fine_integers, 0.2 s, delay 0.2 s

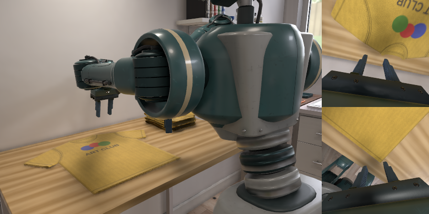R 289 49 924, -1 0 -100, 88 -47 -1, 45. L 666 140 906, 21 4 -98, -17 99 0, 46. Base. Camera -388 488 1186, 83 -51 -23, -53 -85 -2
28872,4888,92383,-26924,-16164,176,4519,66591,14031,90608,-2498,29135,334,4579,0,0,0

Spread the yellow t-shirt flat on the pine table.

28814,5680,89775,-28994,-12041,183,4519,66642,14132,88766,-2498,29130,341,4579,4,4,-1
